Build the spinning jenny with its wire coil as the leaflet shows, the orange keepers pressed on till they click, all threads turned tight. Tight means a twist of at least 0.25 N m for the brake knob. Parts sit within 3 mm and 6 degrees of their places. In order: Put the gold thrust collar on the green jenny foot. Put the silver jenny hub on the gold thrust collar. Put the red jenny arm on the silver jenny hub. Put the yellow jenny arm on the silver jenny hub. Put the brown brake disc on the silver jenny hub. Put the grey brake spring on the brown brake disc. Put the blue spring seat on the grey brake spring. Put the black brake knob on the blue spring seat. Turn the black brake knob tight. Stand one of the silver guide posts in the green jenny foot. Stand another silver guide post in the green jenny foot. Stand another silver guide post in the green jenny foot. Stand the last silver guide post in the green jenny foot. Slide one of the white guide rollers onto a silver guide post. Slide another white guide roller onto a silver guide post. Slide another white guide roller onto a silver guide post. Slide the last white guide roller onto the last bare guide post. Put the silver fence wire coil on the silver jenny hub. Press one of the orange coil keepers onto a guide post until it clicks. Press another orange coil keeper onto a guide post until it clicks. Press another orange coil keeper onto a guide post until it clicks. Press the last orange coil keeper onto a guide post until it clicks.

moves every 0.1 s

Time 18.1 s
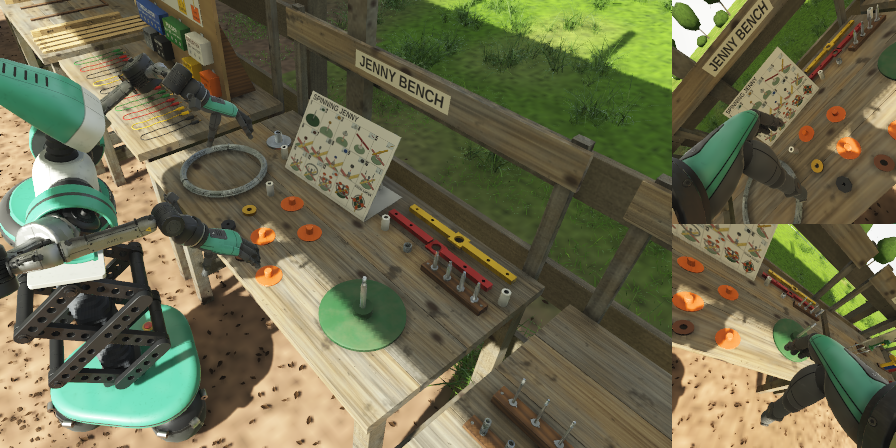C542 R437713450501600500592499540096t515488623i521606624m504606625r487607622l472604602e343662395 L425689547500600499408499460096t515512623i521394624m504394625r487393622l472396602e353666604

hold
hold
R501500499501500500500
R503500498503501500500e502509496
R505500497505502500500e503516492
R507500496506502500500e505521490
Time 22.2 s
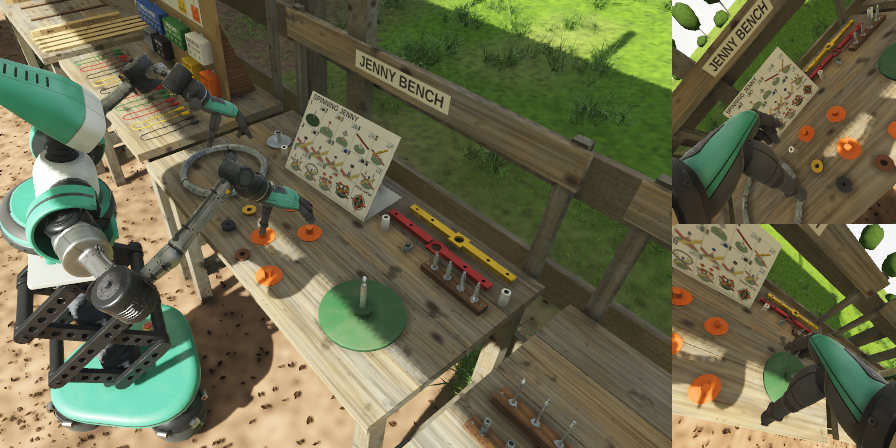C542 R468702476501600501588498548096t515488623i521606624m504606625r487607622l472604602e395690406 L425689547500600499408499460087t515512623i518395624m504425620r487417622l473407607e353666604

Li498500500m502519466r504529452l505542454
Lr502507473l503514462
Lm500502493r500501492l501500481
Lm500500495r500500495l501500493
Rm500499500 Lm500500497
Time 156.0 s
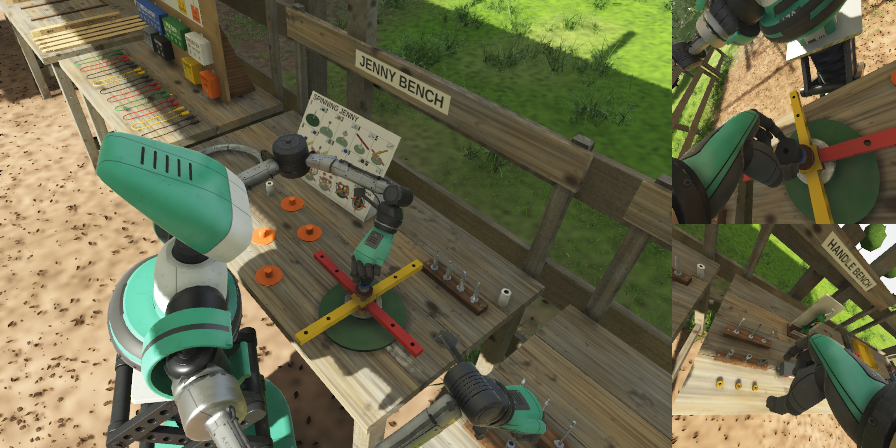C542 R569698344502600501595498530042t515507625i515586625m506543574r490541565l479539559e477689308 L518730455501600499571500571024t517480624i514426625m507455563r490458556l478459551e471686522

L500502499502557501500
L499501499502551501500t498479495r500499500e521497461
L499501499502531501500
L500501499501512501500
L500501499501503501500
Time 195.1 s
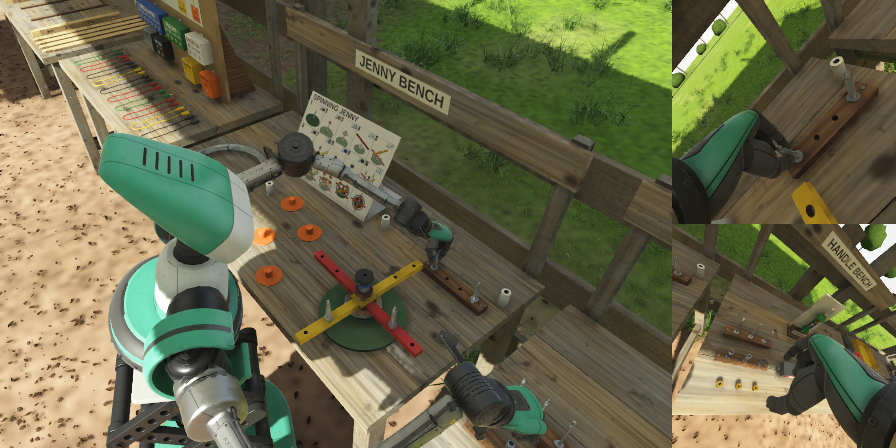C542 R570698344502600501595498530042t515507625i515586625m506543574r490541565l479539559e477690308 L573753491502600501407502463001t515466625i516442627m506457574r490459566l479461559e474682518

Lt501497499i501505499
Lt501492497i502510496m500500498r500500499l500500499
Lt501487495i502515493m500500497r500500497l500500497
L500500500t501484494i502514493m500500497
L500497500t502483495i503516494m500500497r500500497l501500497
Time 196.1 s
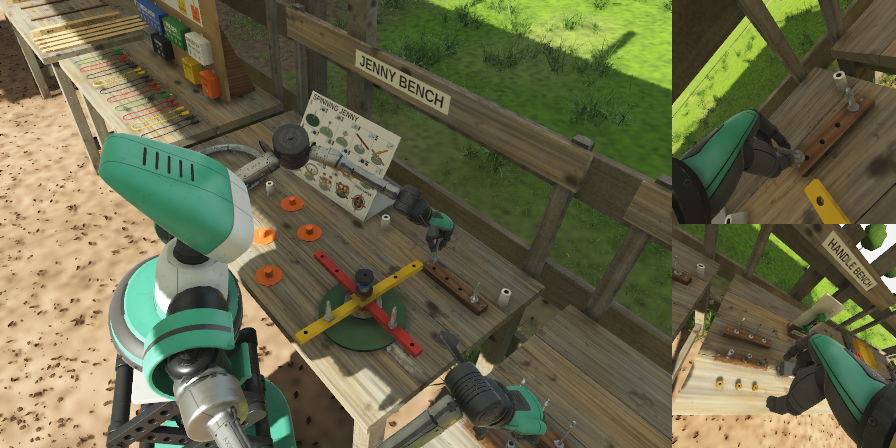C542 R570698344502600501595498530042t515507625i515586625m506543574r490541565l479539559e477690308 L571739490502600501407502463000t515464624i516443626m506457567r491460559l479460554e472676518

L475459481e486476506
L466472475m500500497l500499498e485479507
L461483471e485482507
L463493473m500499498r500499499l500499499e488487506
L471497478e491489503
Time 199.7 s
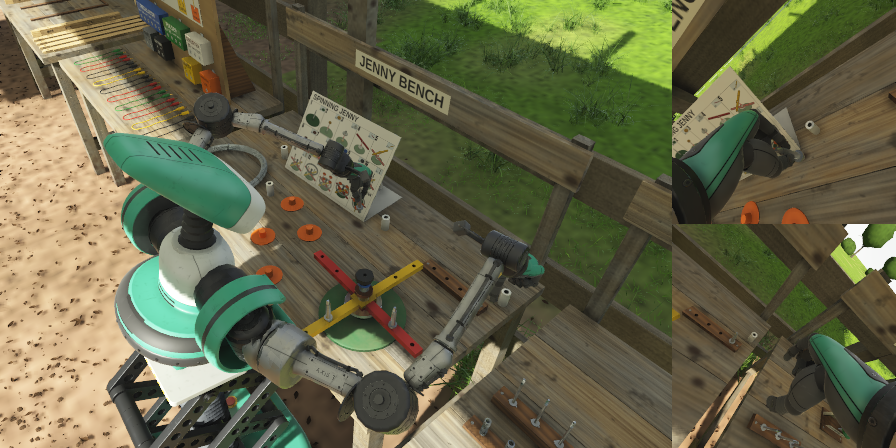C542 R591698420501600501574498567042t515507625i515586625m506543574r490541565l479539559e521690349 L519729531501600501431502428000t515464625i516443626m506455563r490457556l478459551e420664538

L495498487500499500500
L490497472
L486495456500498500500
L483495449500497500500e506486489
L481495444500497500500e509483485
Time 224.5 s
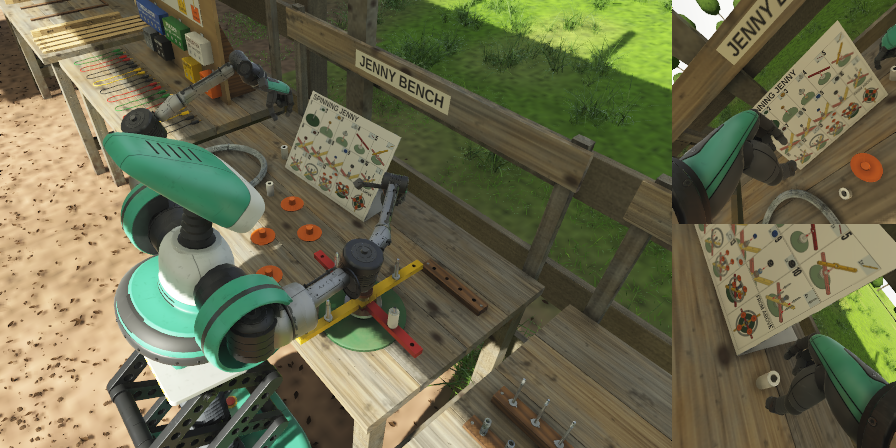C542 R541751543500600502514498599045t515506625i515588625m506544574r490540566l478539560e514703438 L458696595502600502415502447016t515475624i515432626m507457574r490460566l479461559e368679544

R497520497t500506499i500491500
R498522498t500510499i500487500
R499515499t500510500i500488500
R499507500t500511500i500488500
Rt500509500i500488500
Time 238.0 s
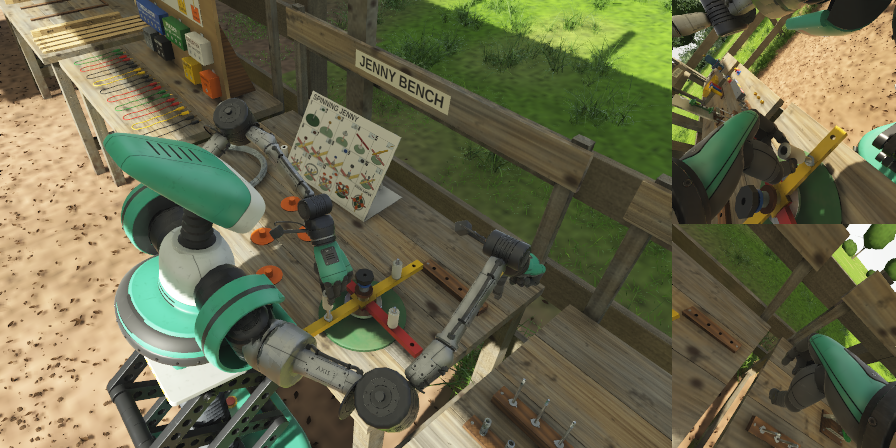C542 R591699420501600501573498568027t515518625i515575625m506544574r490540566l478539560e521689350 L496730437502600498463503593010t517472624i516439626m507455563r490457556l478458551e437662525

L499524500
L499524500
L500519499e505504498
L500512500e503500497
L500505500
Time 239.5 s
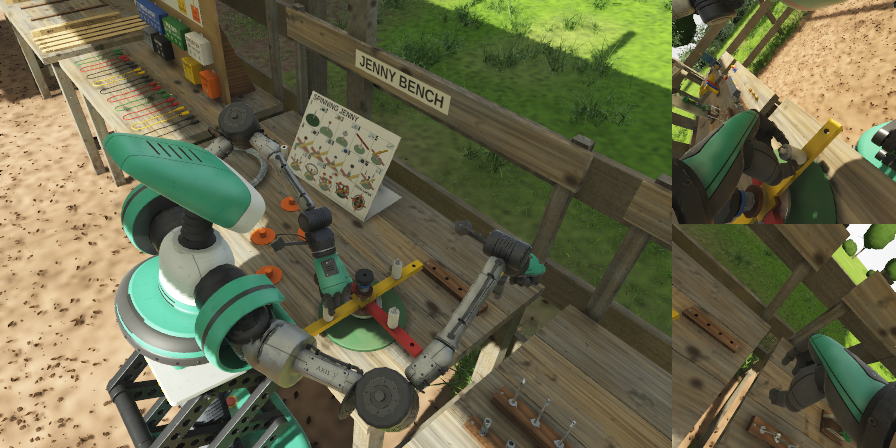C542 R592699420501600501573498568027t515518625i515575625m506544574r490540566l478539560e521689350 L496738437502600498463503593015t516475624i516435626m507455563r490457556l478458551e439664524

L499472504500499500500t500510500i500488499m500501506r500502504
L496464517500494500500t499514500i499484499m500502507r500501503l501502505
L492466532500489500500t499517500i499483500m499501507r500501507l501501504e464484517
L489477546500485500500t499512500i499488500m499500505r500501505e454486522
L488490554499483501500t500505500r500501505l500500502e450492523
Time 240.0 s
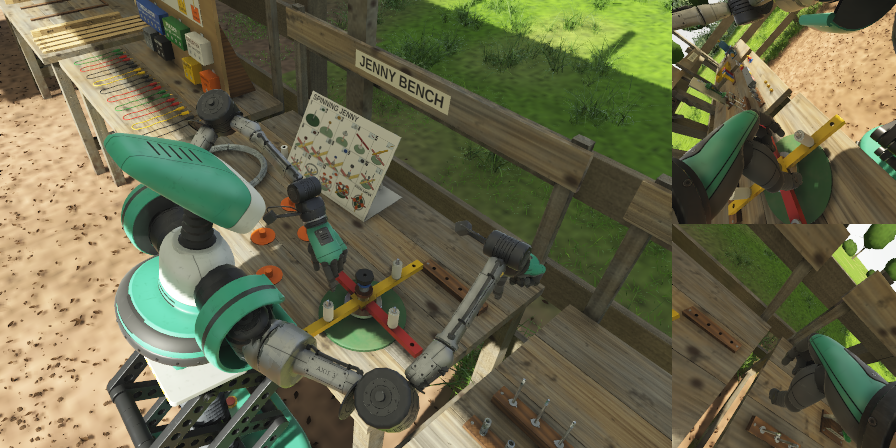C542 R591699420501600501573498568027t515518625i515575625m506544574r490540566l478539560e521689350 L492724451503600498448503585044t515495624i515413625m506457573r490460564l479460556e426659531

L487498558499481501500r500500502
L487499559500481501500t500499500m500500501r500500502l500500502
L487500558501481501500e449504516
L487500558501481501500l500500502e451506512
L487500558500481500500
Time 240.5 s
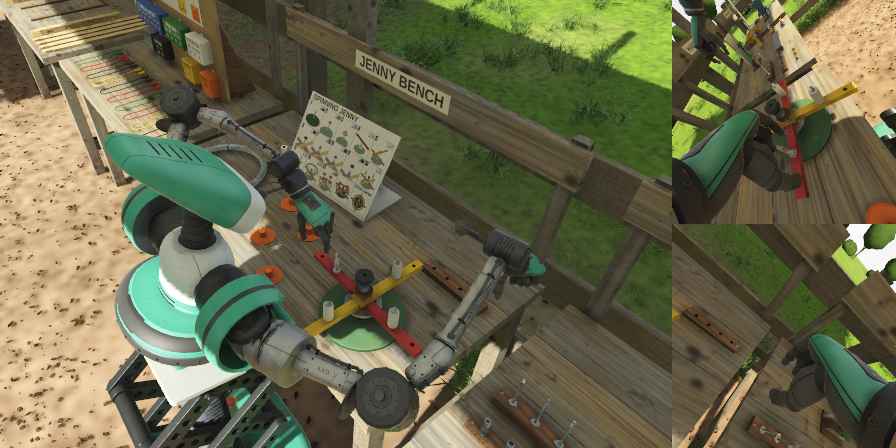C542 R591699420501600501573498568027t515518625i515575625m506544574r490540566l478539560e521689350 L486724480503600498423504564044t515494624i515413625m506457574r490460566l478460558e399660541

L487500558500481500500e454523512
L487500559501481501500l501500501e458530511
L488501559501480501500e461531508
L488501559501480501500
L488500559501481501500
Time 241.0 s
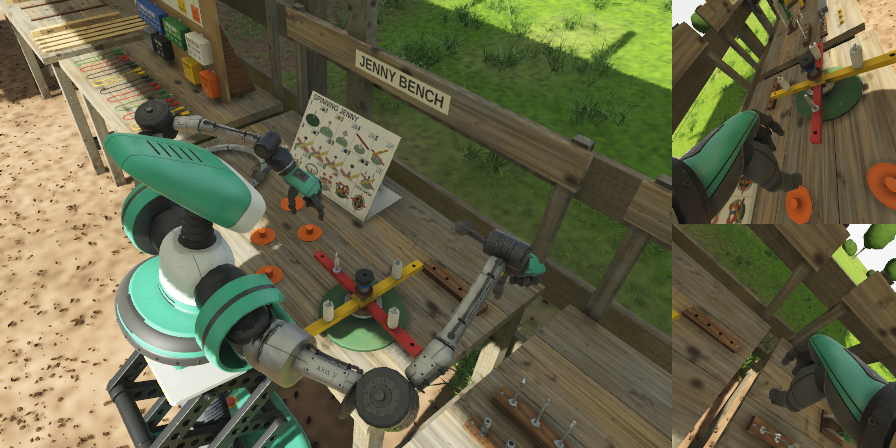C542 R591699421501600501573498568027t515518625i515575625m506544574r490540566l478539560e521689350 L481724507503600498407504537044t515494624i515412625m506457574r490460566l479460559e377674545

L487500559501481501500
L487500560501481501500
L487500560500481501500
L488500560500480501500
L488500559501480501500
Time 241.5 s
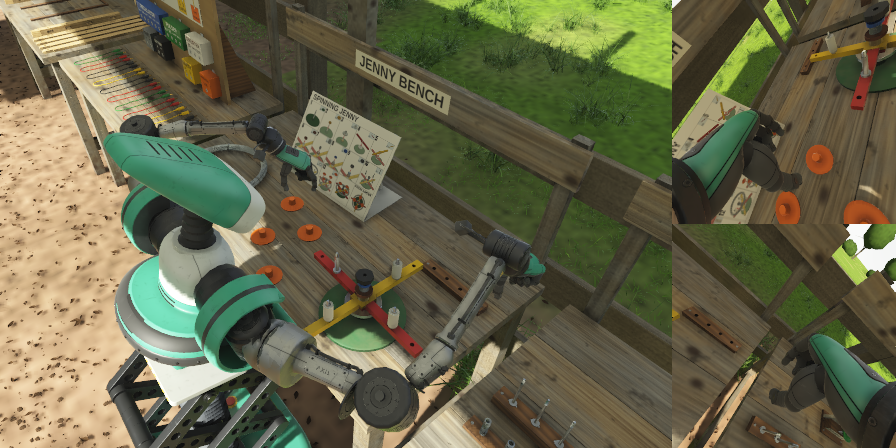C542 R591699421501600501573498568027t515518625i515575625m506544574r490540566l478539560e521689350 L474724539503600499400503501044t515494624i515412625m506457574r490460566l479460559e365684544

L488500558501481500500
L487500558501481500500
L487500559501481501500
L487500559501480501500
L488500559501481500500
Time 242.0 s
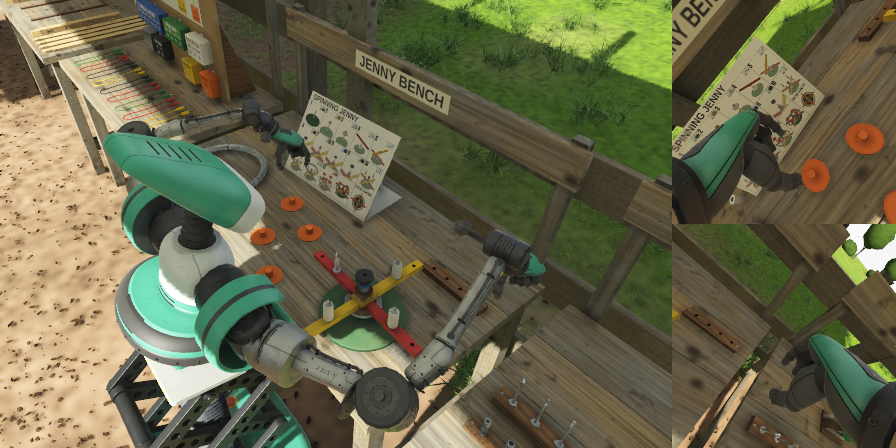C542 R591699420501600501573498568027t515518625i515575625m506544574r490540566l478539560e521689350 L468724566502600500404502472044t515494624i515412625m506457574r490460566l479460559e361688543

L488500558501481500500
L488499558500481501500
L488499558500480501500
L488499558501480500500
L488500558501481500500
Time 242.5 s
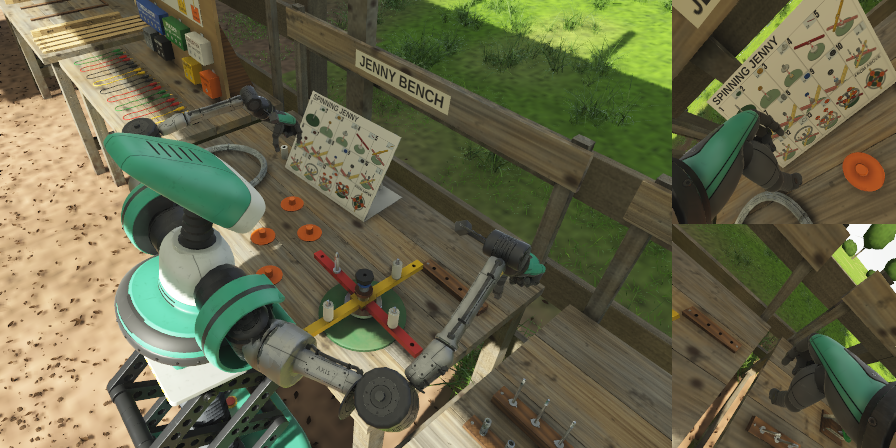C542 R591699420501600501573498568027t515518625i515575625m506544574r490540566l478539560e521689350 L461724598502600500421502439044t515494624i515412625m506457574r490460566l479460559e365687544

L488499558501481500500e519488505
L488499559501481501500
L488499559501481501500
L488505557501481501500
L489511555501481500500
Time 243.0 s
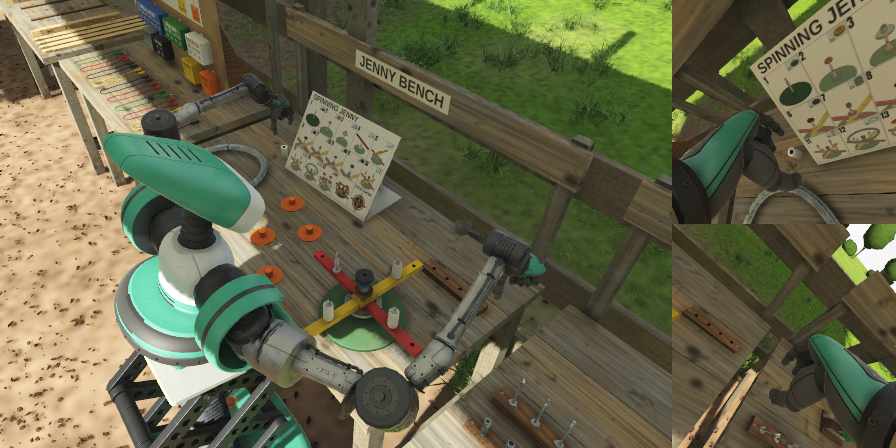C542 R591699420501600501573498568027t515518625i515575625m506544574r490540566l478539560e521689350 L455725627501600500445501416044t515494624i515412625m506457574r490460566l479460559e378682548

L491523549502484500500
L493536541502487500500
L495548528501491500500e528515504
L498553516501495500500
L500547506
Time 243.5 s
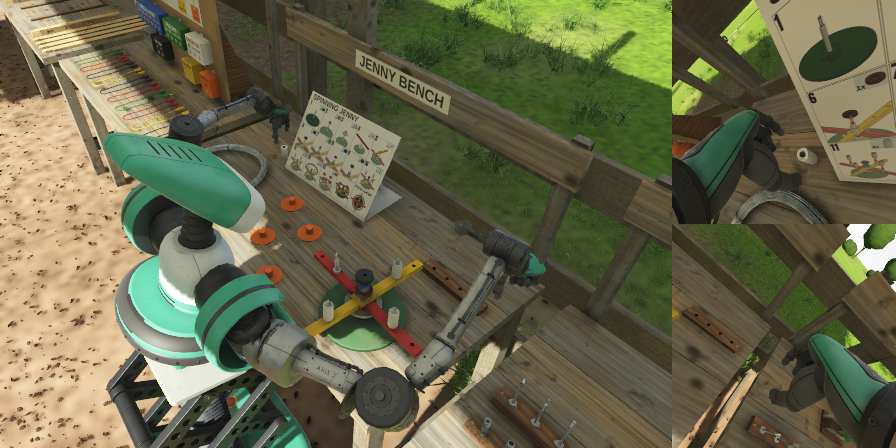C542 R592699421501600501573498568027t515518625i515575625m506544574r490540566l478539560e521689350 L452746643501600500461501408044t515494624i515412625m506457574r490460566l479460559e393688550

L501536501501499500500
L500519500
hold
hold
hold
L503509500t500495500i500506500
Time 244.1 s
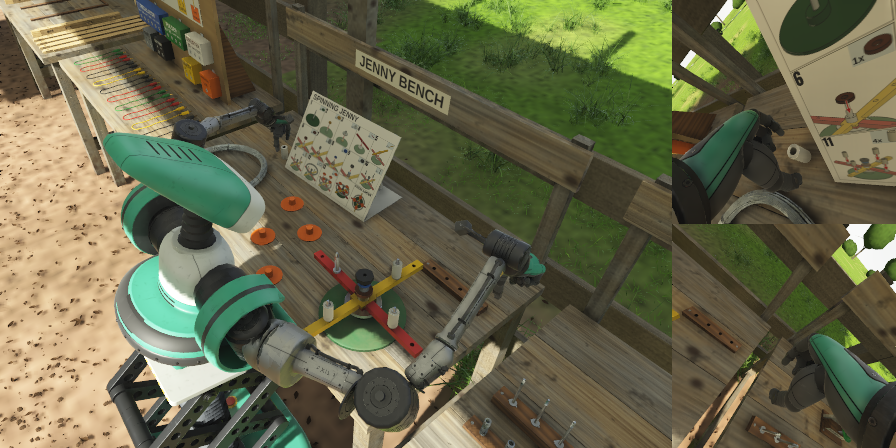C542 R591699420501600501573498568027t515518625i515575625m506544574r490540566l478539560e521689350 L452753643501600501461502408044t515494624i515412625m506457574r490460566l479460559e394692550

L505518500501501501500t500489500i500511500
L504520499t500489500i500512500
L502513500t500489500i500512500
L500506500t500491500i500512500
Lt500491500i500512500
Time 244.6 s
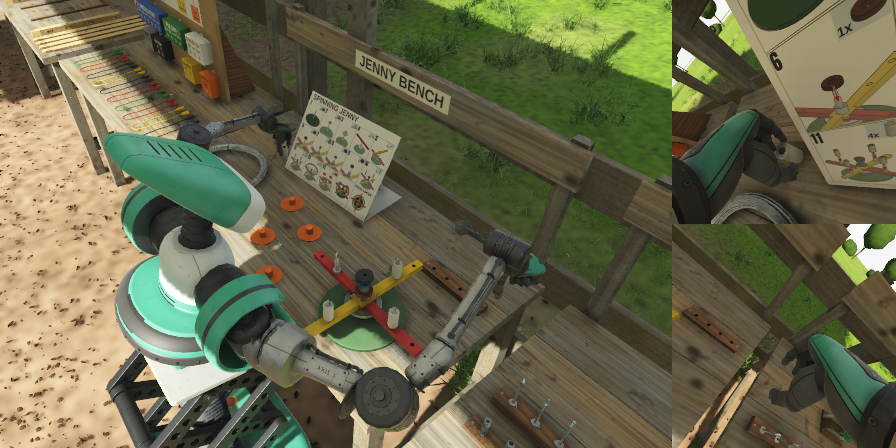C542 R591699421501600501573498568027t515518625i515575625m506544574r490540566l478539560e521689350 L453760643500600502460502408021t515480624i515429625m506457574r490460566l479460559e397695550

Lt500491500i501512500
Lt500490500i500506500
Lt500500499i500502499
Lt501496498i501507497m500500499r500500499l500500499
Lt501491497i502513496m500500497r500500497l500500497
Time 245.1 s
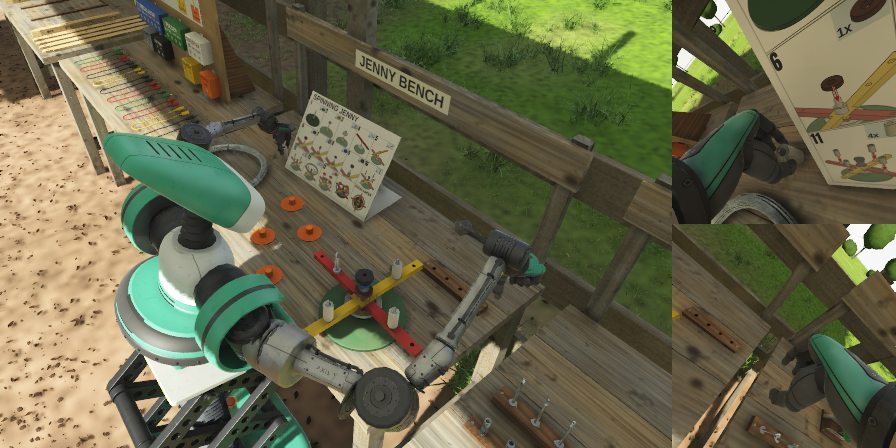C542 R591699420501600501573498568027t515518625i515575625m506544574r490540566l478539560e521689350 L453760643500600502460502408012t515474625i515437626m506457574r490460566l479460559e397695550

Lt501486497i502513496
L500498500m500500497r500500497l501500497
L500495499t501485496i502512496m500500497r500500497l501499498
L500484499m500500497l501499498
L498472497m500500497r500500497l500500498
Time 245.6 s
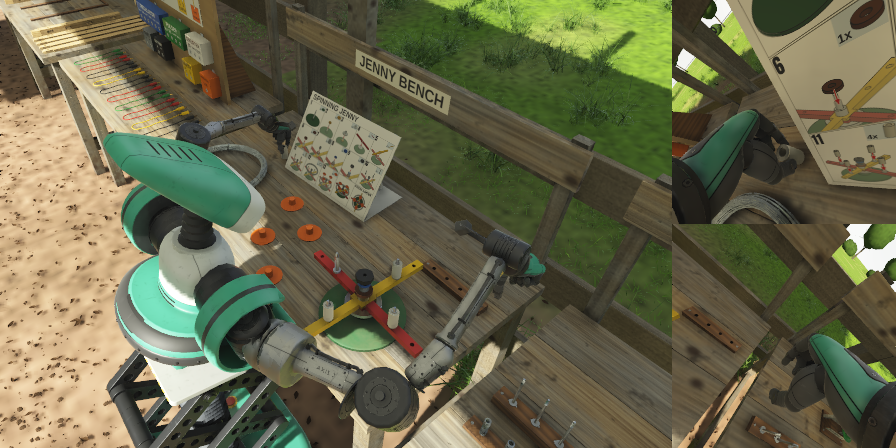C542 R591699421501600501573498568027t515518625i515575625m506544574r490540566l478539560e521689350 L453758643500600502460502408010t516473624i516439625m506456569r490460561l479460555e396694551

L495460489
L491456479i502513496m500500497r500499497l500500498
L485463466
L480475456499500500500m500500497r500499498l500499498
L480486448
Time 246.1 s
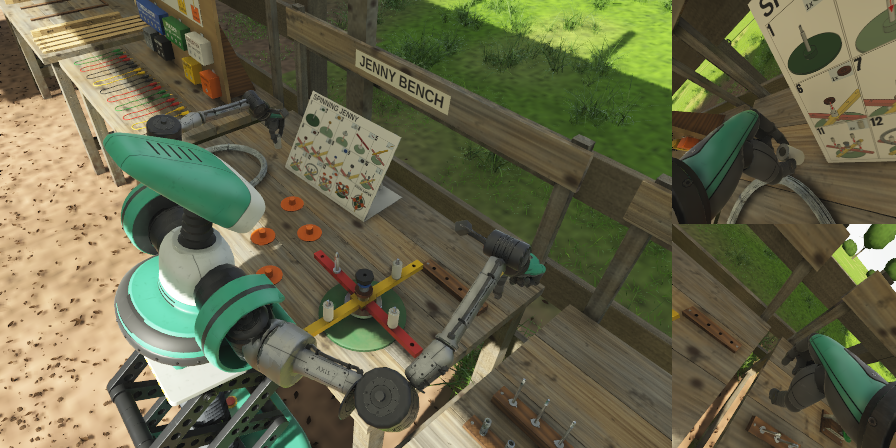C542 R591699420501600501573498568027t515518625i515575625m506544574r490540566l478539560e521689350 L448740630500600503461503408010t515472624i515439625m506456565r490459558l479459552e376687548

L484492445t501487497m500499498r500499498
L493494443
L501493443
L510492444499500500500m500499499r499498499l500499499
L517492445
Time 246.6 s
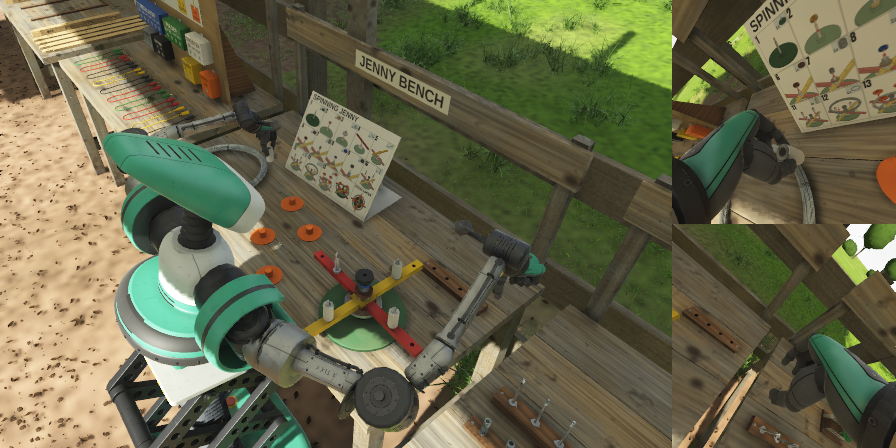C542 R591699420501600501573498568027t515518625i515575625m506544574r490540566l478539560e521689350 L445736603501600503461503408010t515473624i516439625m506455563r490458556l478459551e358694541

L522492446
L523491447
L524491447
L524491447e514487506
Re500497499 L524492447e518483507
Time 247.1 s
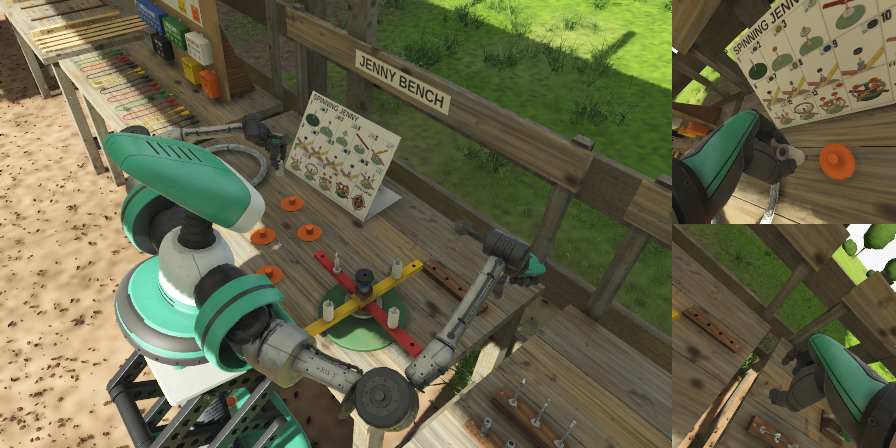C542 R591699421501600501573498568027t515518625i515575625m506544574r490540566l478539560e521689350 L456731576501600503461503408011t515473624i516439625m506455563r490457556l478458551e361691543

L524490447e523481507
L524492448e527480508
L524491449e529478507
L524490448e534474505
L523490447e538473503
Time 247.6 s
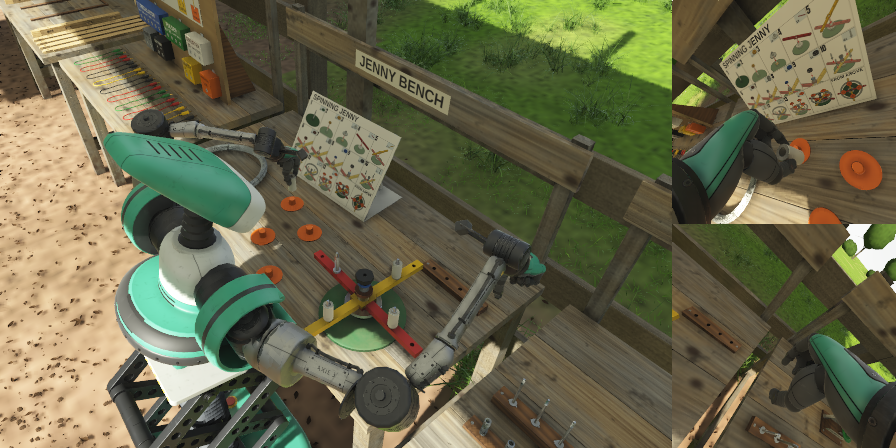C542 R592699421501600501573498568027t515518625i515575625m506544574r490540566l478539560e521689350 L467727552500600502461502408011t515473624i516439625m506455563r490457556l478458551e374680546

L523490448e542473500
L524490448e544473497
L524491448e546470492
L524491448e547469487
L524490448
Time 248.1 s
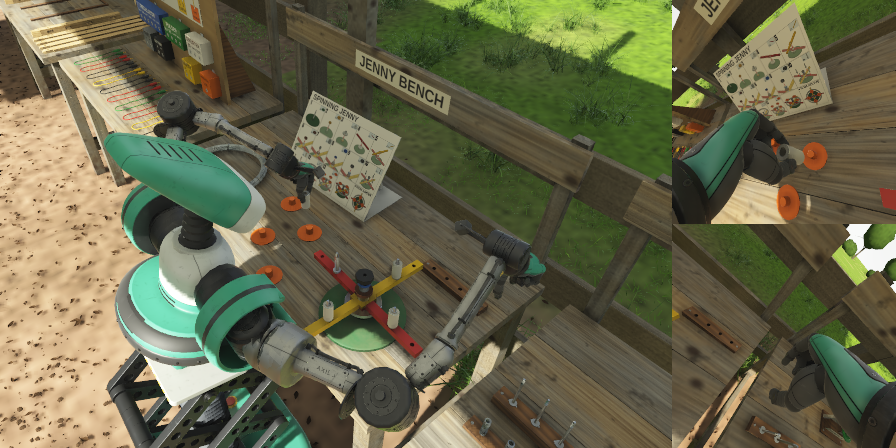C542 R592698421501600501573498568027t515518625i515575625m506544574r490540566l478539560e521689350 L480722523500600502461502408011t515473624i516439625m506455563r490457556l478458551e397665544

L523490448
L523490448
L523491449e546482473
L524491448e544483469
L524490448500500499500
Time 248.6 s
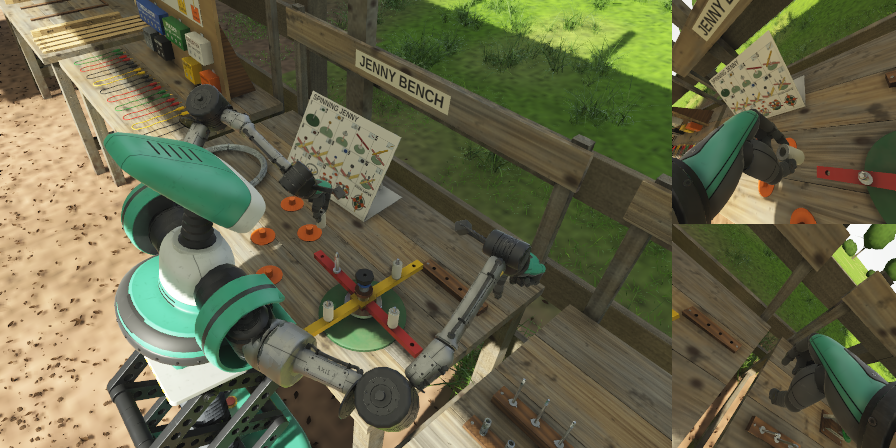C542 R591699421501600501573498568027t515518625i515575625m506544574r490540566l478539560e521689350 L492718497500600502461502408011t515473624i516439625m506455563r490457556l478458551e421655531

L523493448
L521497452
L514509468
L507518484e516504488
L502516496e506503497
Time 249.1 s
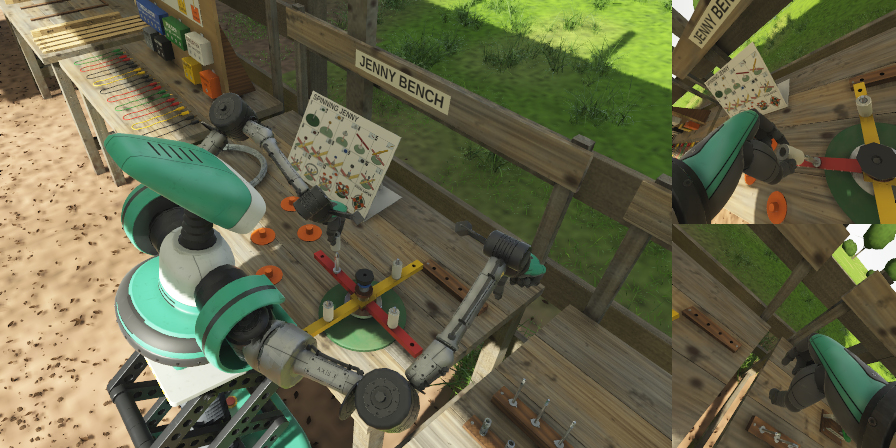C542 R592699420501600501573498568027t515518625i515575625m506544574r490540566l478539560e521689350 L501718478500600502461502408011t515473624i516439625m506455563r490457556l478458550e438655518

hold
L499501501
hold
hold
L502504502500500501500
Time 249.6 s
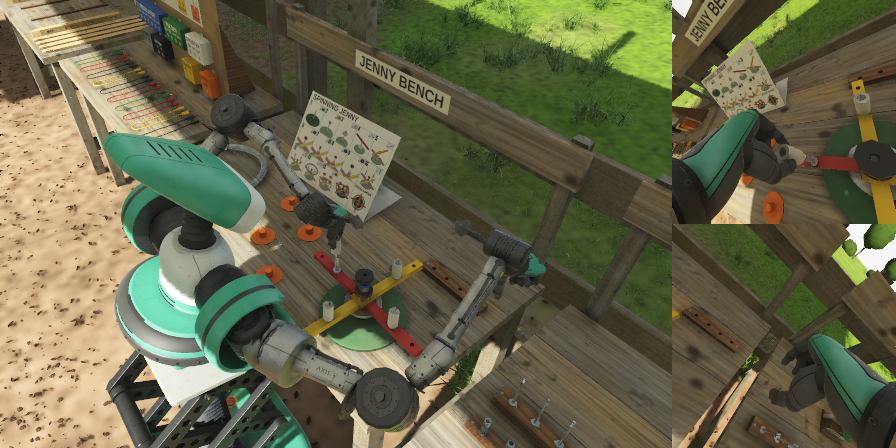C542 R591699420501600501573498568027t515518625i515575625m506544574r490540566l478539560e521689350 L501721477500600502461502408011t515473624i516439625m506455563r490457556l478458550e438655518

L504509504501500502500
L503512503501500502500
L501511501
L500511500
L500511500
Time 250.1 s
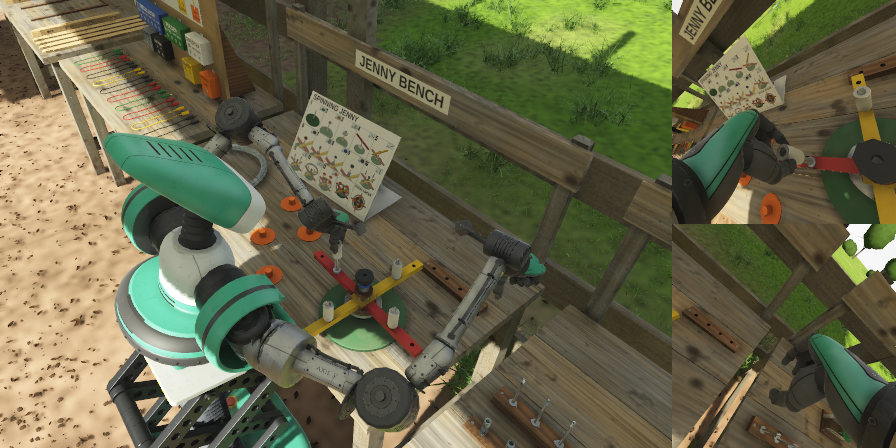C542 R591699420501600501573498568027t515518625i515575625m506544574r490540566l478539560e521689350 L502727478498600503461502408011t515473624i516439625m506455563r490457556l478458550e440657518

L500516500
L500520500
L500523500e506507499
L500523500e506506498
L499518500
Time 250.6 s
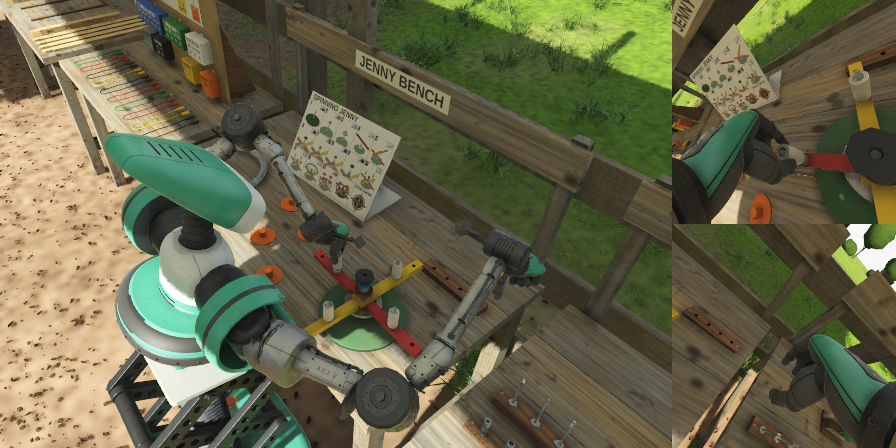C542 R592699420501600501573498568027t515518625i515575625m506544574r490540566l478539560e521689350 L502738478498600503461502408011t515473624i516439625m506455563r490457556l478458550e443661517

L499512500
L499506500
hold
L500500500
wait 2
Rt500499500i500501500m500500501
Rt500493501i501509502m499500511r500499505l501499501
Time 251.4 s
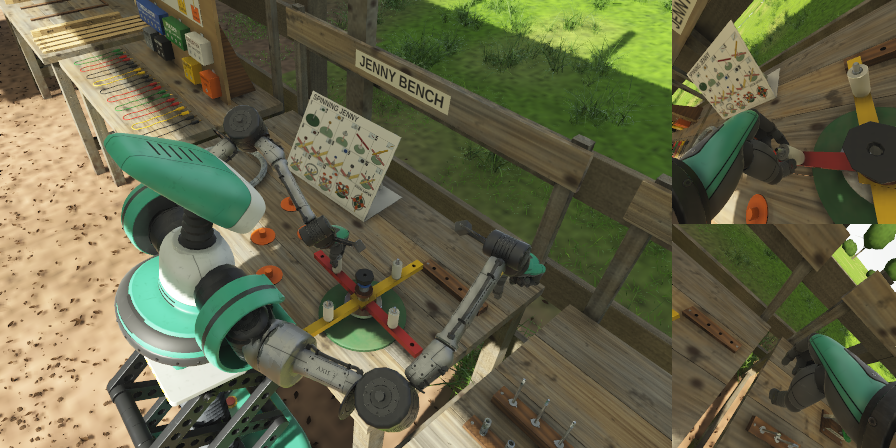C542 R591699420501600501573498568028t515518625i515576626m506544575r490540566l478539560e521689350 L502740478498600503461502408011t515473624i515439625m506455563r490457556l478458550e444662517

Rt500482501i502516501m498514534r499501525l502497513
Rt500475499i502524499m498537546r498527550l499509537
Rt500477497i503520497m499557536r497559548l493542546
Ri504513497m500543516r499559528l491562528
Rm500528503r500535507l494549507
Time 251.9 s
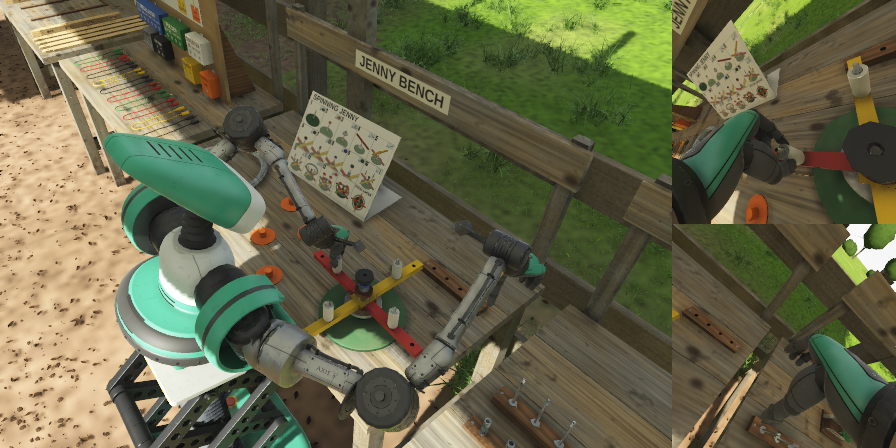C542 R591699420501600501573498568096t515489623i519602625m504598625r488596623l472586609e521689350 L502740478498600503461502408011t515473624i515439625m506455563r490457556l478458550e444662517

Ri502504499m500512500r500515498l499527494
Rr500508498l501511495
Rl501506497
hold
Rr500501500
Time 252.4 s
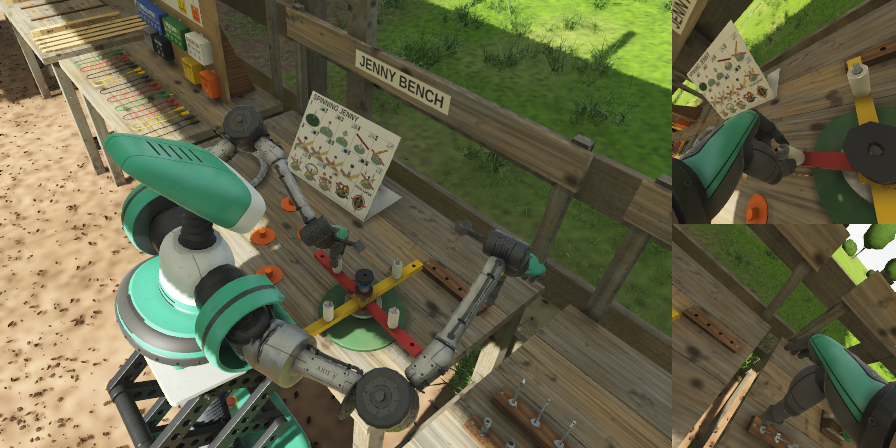C542 R591699420501600501573498568096t515488623i521606624m504606625r488607622l472604602e521689350 L502740478498600503461502408011t515473624i515439625m506455563r490457556l478458550e444662517

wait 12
Lt501490497i501509497
L500499500t500497499i500503499
Lt500501500i500499500
Lt500501500i500499500
L500498500t500502500i500498500
L500495500t500502500i500498500
L499485500t500506500i500492500m500500502r500501502l500501501
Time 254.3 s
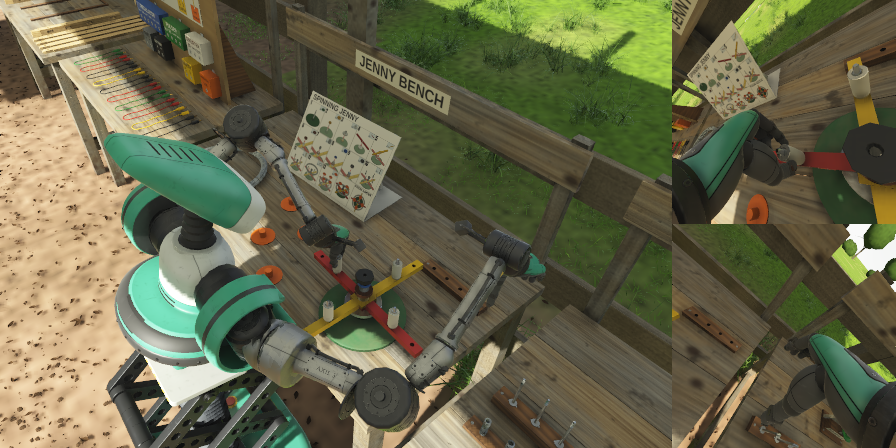C542 R591699420501600501573498568096t515488623i521606624m504606625r488607622l472604602e521689350 L502739478498600503461502408015t515475624i515436625m506455563r490457556l478458550e444662517

L499476502t500511500i500487500m500502504r500502504l500501503
L497468513500499500500t500515500i500483500m500502508r501503505l501502506
L495468526500498500500t500517500i500482500m500502508r500501506l501501504
L492480539500496500500t500514500i500485500m500500506e472493522
L491495548500496500500t500507500m500500504r500500503l500500502e471499525
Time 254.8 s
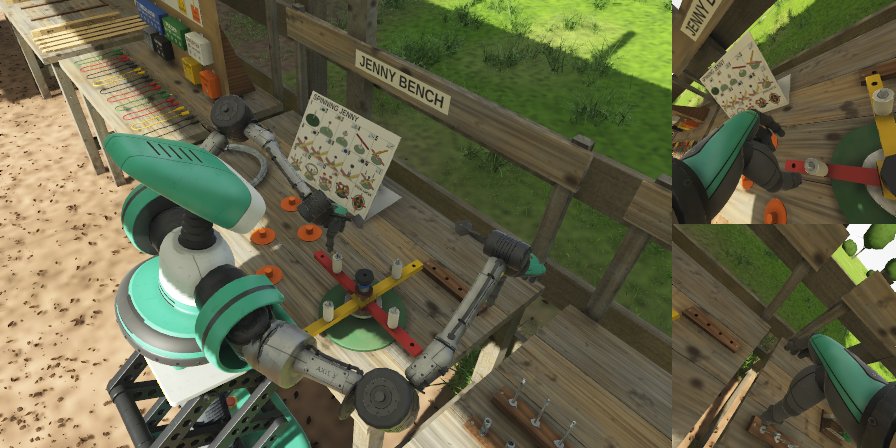C542 R592699420501600501573498568096t515488623i521606624m504606625r488607622l472604602e521689350 L501727485498600503462502407042t515493624i515415626m506457571r490459562l478460556e435657523

L490505552500495500500r500500502e471504526
L490507552500495500500r500500502e471507525
L490508550500495500500r500500502l500500502e472509523
L490507548500496500500e473509520
L492505540500496500500
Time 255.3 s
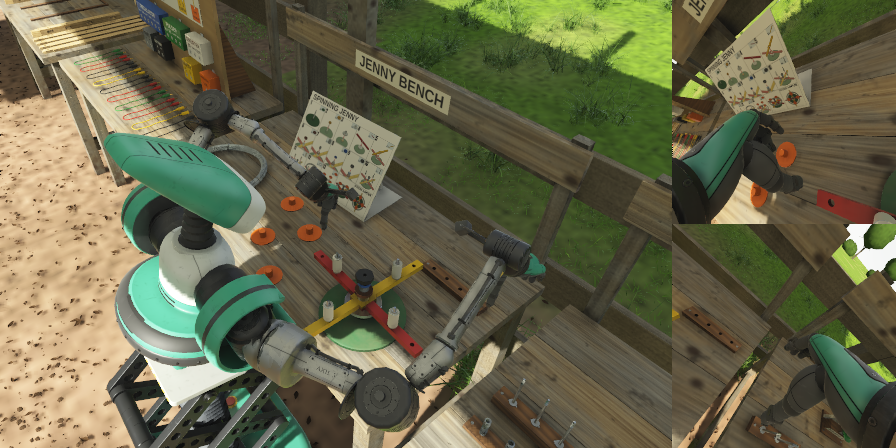C542 R592699420501600501573498568096t515488623i521606624m504606625r488607622l472604602e521689350 L495730513498600502471501404050t515498624i515409626m506457574r490459566l478460559e420661535

L494504529l501501501
L497502516501498500500
hold
hold
hold
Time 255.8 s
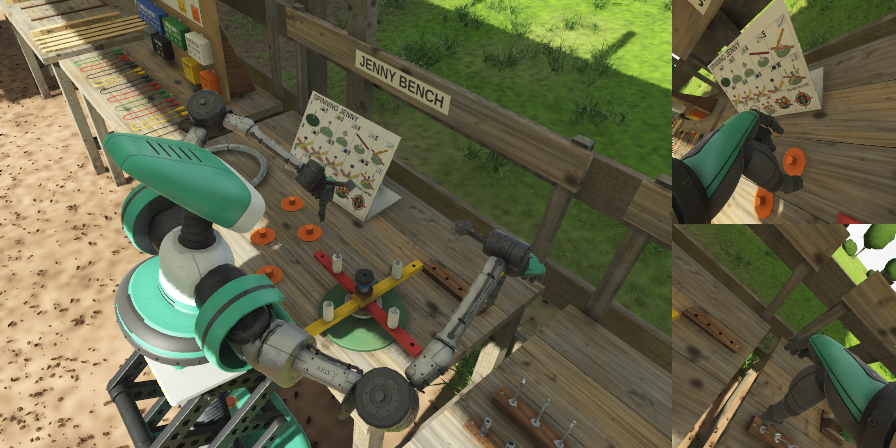C542 R592699420501600501573498568096t515488623i521606624m504606625r488607622l472604602e521689350 L494731521498600502474502403050t515498624i515409626m506457574r490459566l479461560e416663538

hold
hold
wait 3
B501502505
B503507518
B507514535
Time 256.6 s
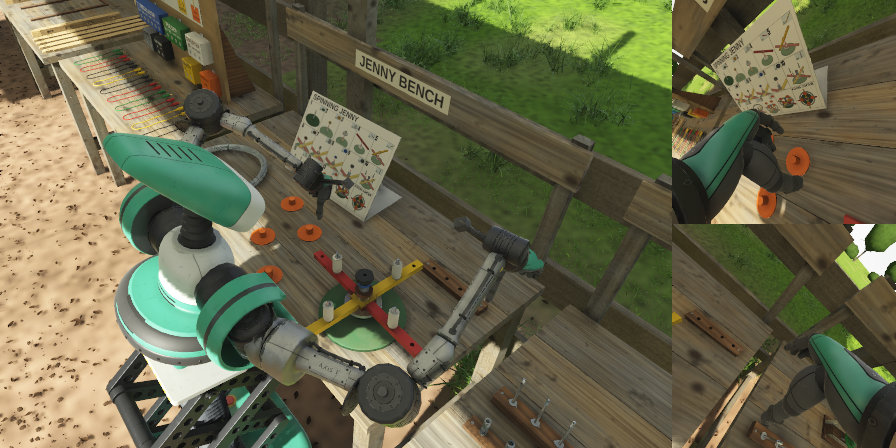C542 R592699424501600502572498569096t515488623i521606624m504606625r488607622l472604602e522689353 L492730523498600503476502403050t515498624i515409626m506457574r490459566l479461560e414662539

B510521551
B512526563
B512529571
B513530575
B512529573
